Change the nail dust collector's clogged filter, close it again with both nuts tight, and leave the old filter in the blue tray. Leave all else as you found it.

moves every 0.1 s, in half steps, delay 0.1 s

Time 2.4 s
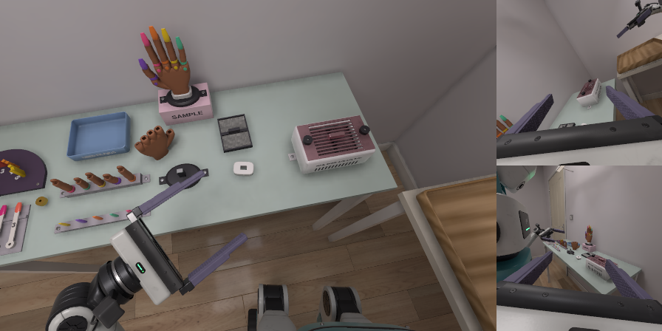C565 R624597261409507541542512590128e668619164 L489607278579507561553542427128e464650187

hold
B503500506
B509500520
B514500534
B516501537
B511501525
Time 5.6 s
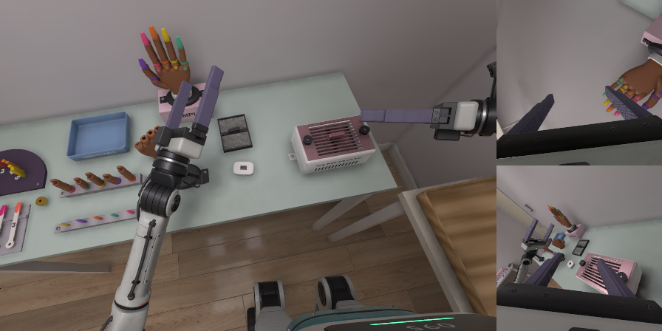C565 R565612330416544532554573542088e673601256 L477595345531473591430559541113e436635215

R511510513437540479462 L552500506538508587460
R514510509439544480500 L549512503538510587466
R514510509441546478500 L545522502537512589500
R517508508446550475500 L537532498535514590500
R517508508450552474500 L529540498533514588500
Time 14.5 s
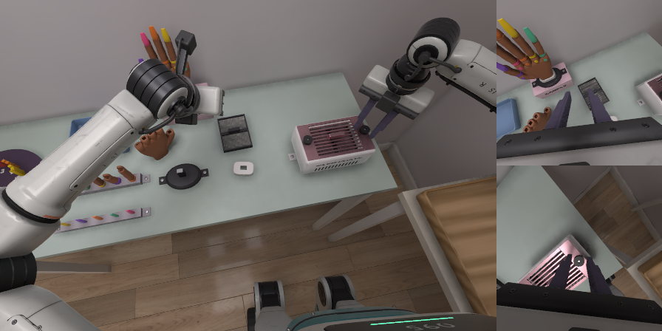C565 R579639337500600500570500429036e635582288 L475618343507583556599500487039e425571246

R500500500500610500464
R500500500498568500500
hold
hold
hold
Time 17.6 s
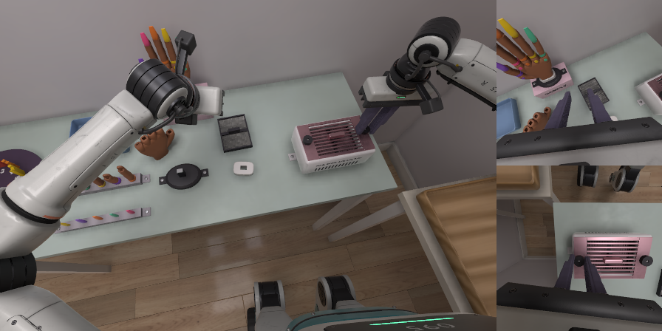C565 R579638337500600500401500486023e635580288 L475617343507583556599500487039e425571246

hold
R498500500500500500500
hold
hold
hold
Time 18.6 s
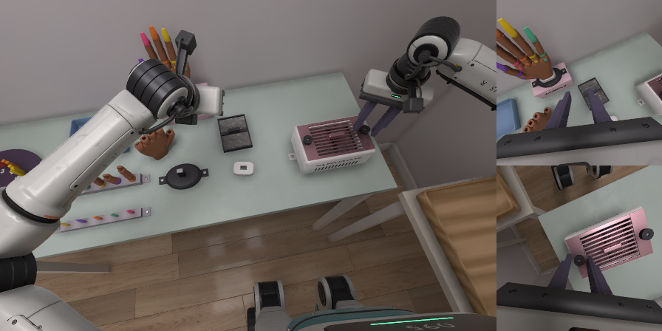C565 R579638337500600500411500545036e635581288 L475618343507583556599500487039e425571246

R500500500500618500500e502496500
R500500500500616500500
R500500500500618500500
R500500500500618500500
R500500500500618500500
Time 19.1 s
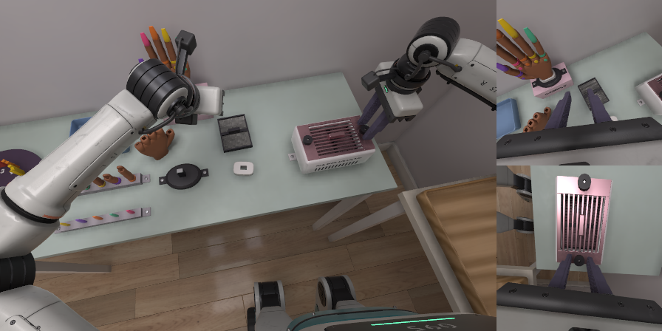C565 R579639337500600500502500600036e635580288 L475618343507583556599500487039e425571246

R500500500500618500500
R500500500500616500500
R500500500500616500500
R500500500500618500500
R500500500500618500500
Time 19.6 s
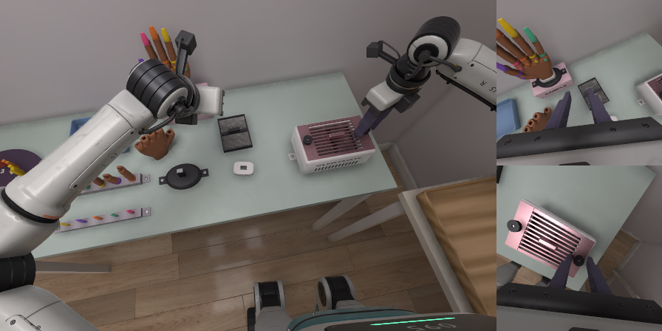C565 R579638337500600500590500543036e635581288 L475618343507583556599500487039e425571246

R498500500500618500500
R498500498500616500500
R500500498500616500500
R502500500500618500500
R500500500500618500500e502494500
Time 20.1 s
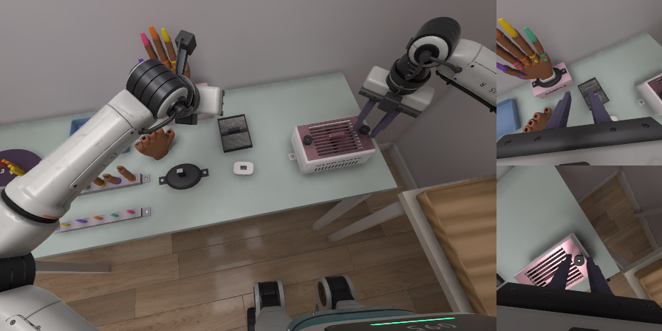C565 R579638337500600500578500437036e636582288 L475618343507583556599500487039e425571246

R500500500500618500500
R500500500500610500464
R500500500500568500500
hold
hold
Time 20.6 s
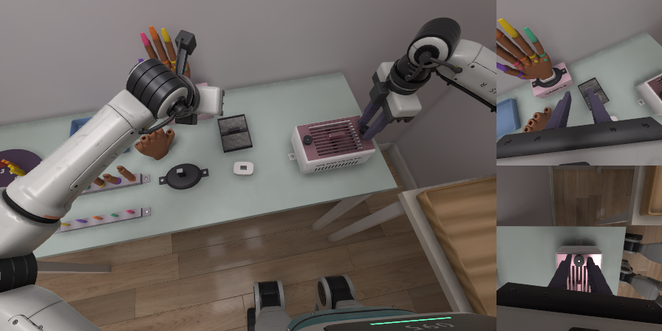C565 R579639337500600500503500400031e636581288 L475617343507583556599500487039e425572246

hold
hold
R500500500500492500500
R500500500500450500500
R500500500500406500500
R500500500500388500500
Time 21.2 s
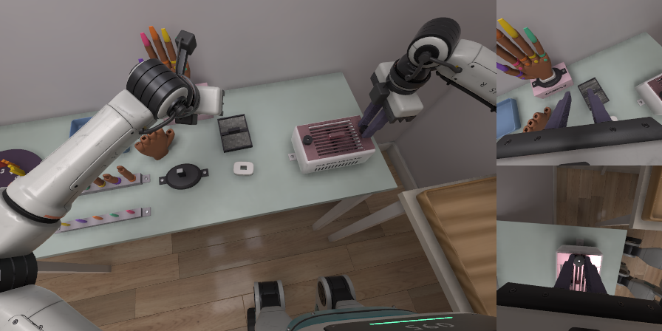C565 R579639337500600500519501402024e636581288 L475618343507583556599500487039e425572246

R500500500500384500500
R500500500500382500500
R500500500500382500500
R500500498500382500500
R500500498500382500500
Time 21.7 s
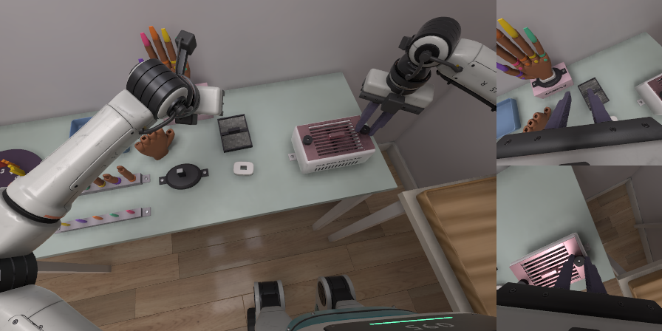C565 R579638337499600500596501472024e636581288 L475618343507583556599500487039e425572246

R500500498500382498500
R500500498500384500500
R500500498500384500500
R500498500500382500500
R500498500500382500500
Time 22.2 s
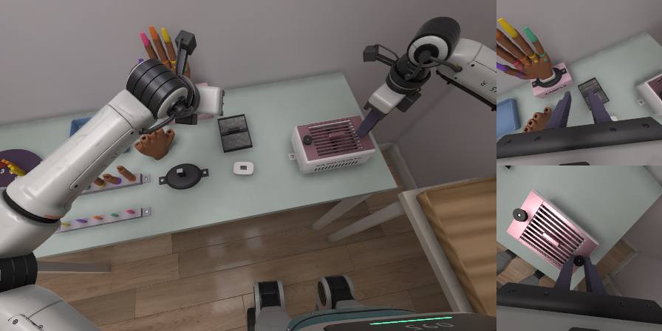C565 R579638337500600500567500574024e636581288 L475618343507583556599500487039e425572246

R500498500500382500500
R500498500500382500500
R500498500500382500500
R500498500500382500500
R500498500502382500500
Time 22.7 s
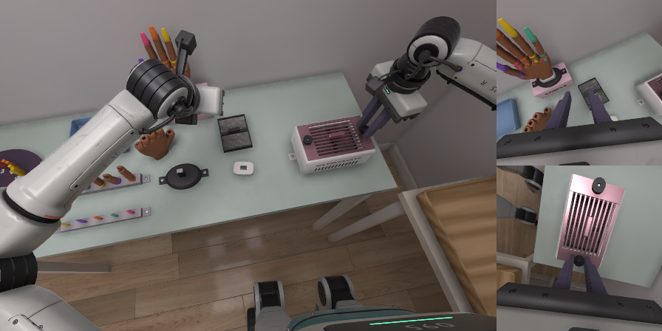C565 R579638337500600500462500593024e635580288 L475618343507583556599500487039e425572246

R500498500502384500500
R500498500500384500500
R500498500500382500500
R500498500502390500512
R500498500502432500500
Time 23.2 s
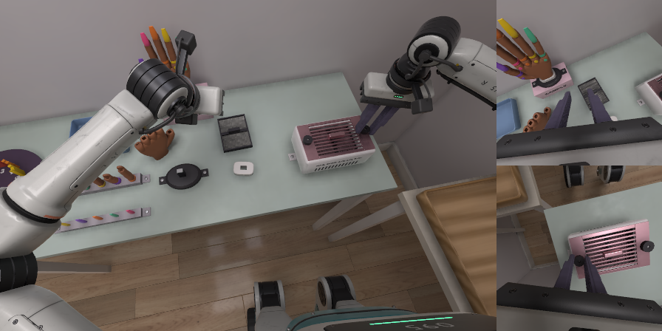C565 R579638337500600500400500507024e636580288 L475618343507583556599500487039e425572246

R500498500500476500500
hold
R500502500500508500500
R500502500500550500500
R500502500500594500500
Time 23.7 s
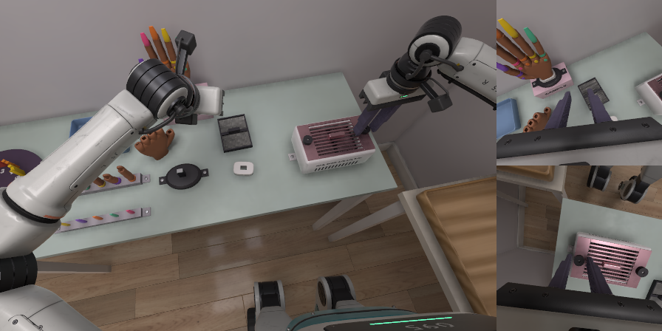C565 R579638337500600500402500478036e636580288 L475618343507583556599500487039e425572246

R500500500500614500500
R500500500500618500500
R500500500500618500500
R500500500500618500500
R500500500500618502500
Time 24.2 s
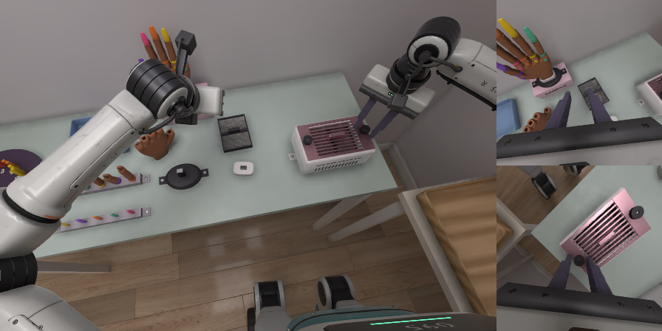C565 R579638337500600500430500572036e636580288 L475618343507583556599500487039e425572246

R500500500500618502500e502496498
R502500500500616500500
R500500500500616500500
R500500500500618500500
R500500500500618500500
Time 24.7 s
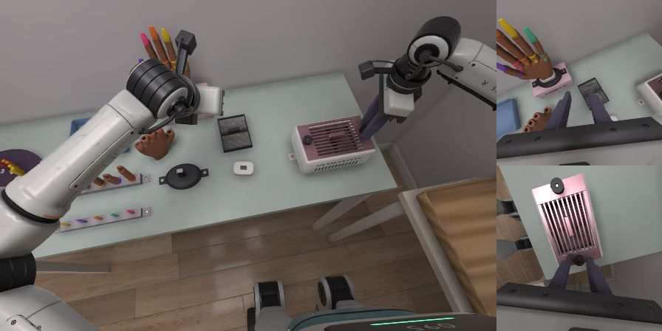C565 R579638337500600500534500594036e636580288 L475618343507583556599500487039e425571246

R500500500500618500500
R500500500500618500500
R500500500500616500500
R500500500500616500500
R500500500500618500500
